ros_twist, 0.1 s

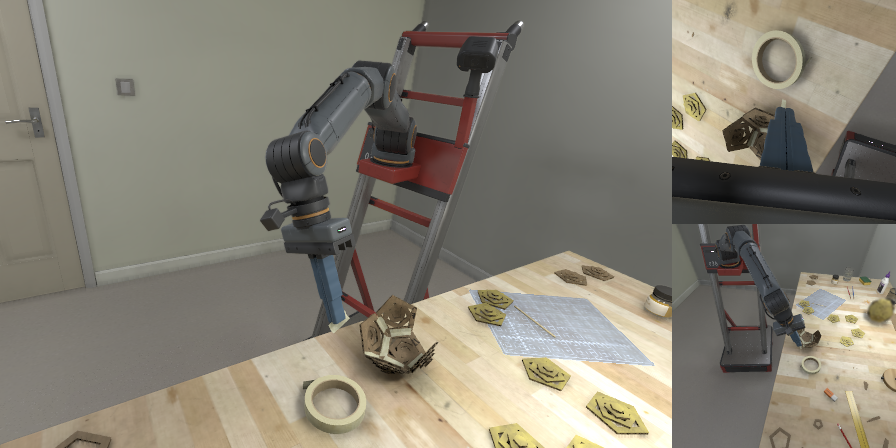R 718 447 120, -7 37 -93, 1 -93 -37, 0. Camera 1121 815 521, -66 -64 -39, -72 69 8

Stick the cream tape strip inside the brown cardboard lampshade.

twist: {linear: {x: -0.174, y: 0.146, z: 0.026}, angular: {x: -0.48, y: 0.24, z: 0.34}}
gripper: {position: 0.000}
